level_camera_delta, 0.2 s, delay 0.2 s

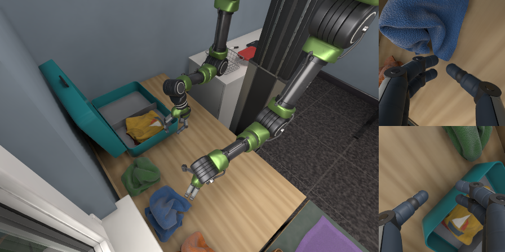R -56 770 611, -34 91 -25, -93 -36 -7, 40, tips 0 -29 145, 12 28 146, -12 28 147. L 37 830 318, -28 93 -22, 42 33 84, 11, tips 0 15 146, 12 -13 147, -12 -13 147. Base. Camera 942, 3 77 64, 100 -3 0

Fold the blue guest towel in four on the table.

R500500500t500501500i500500500m500500500 L503502504515461500503t500502500i500498499m500498499 B500500500
